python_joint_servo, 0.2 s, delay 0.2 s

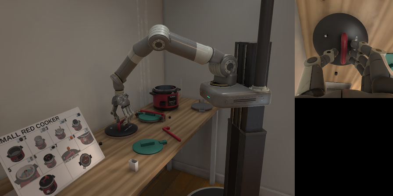R joints -13 61 -43 90 35 59 144, 639 -173 83, 0 0 -100, -87 49 0, 35, tips 0 -30 176, 30 28 178, 0 28 178, -30 29 178. Torso joints 893. Base. Camera 553 1142 607, -6 -96 -28, -100 8 -5
arm.servo_j([-0.221, 1.068, -0.755, 1.563, 0.610, 1.038, 2.505])
arm.gripper.move(0.035)
arm.move_thumb(0.000, -0.030, 0.176)
arm.move_index(0.030, 0.028, 0.178)
arm.move_middle(0.000, 0.028, 0.178)
arm.move_ring(-0.030, 0.029, 0.178)
torso.move(0.893)
base.move(0.000, 0.000, 0.000)

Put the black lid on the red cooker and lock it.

arm.servo_j([-0.222, 1.068, -0.755, 1.564, 0.612, 1.036, 2.504])
arm.gripper.move(0.026)
arm.move_thumb(0.000, -0.022, 0.176)
arm.move_index(0.030, 0.021, 0.178)
arm.move_middle(0.000, 0.021, 0.178)
arm.move_ring(-0.030, 0.020, 0.178)
